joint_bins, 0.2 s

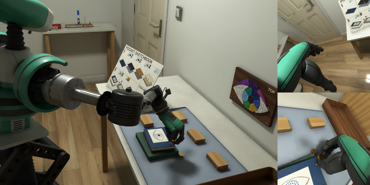R joints 109 79 -119 109 -128 87 -64, 454 -470 86, 0 0 -100, 18 -98 -1, 10, tips 15 35 123, 25 62 125, 6 58 124, -10 42 56, -22 42 51. L joints 7 75 50 113 83 -104 12, 383 457 387, 0 0 -100, -100 0 0, 96, tips 15 12 123, 21 -106 124, 4 -106 125, -13 -107 122, -28 -104 102. Torso joints 227. Base. Camera -329 -978 771, 66 60 -45, 69 -72 3

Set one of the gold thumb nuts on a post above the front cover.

127 160 130 146 105 78 53 0 128 128 128 128 128 128 128 129 129 128 129 127 128 128 128 128 128 128 128 128 128 128 255 128 128 128 128 128 128 128 128 128 128 128 128 128 128 128 128 128 128 128
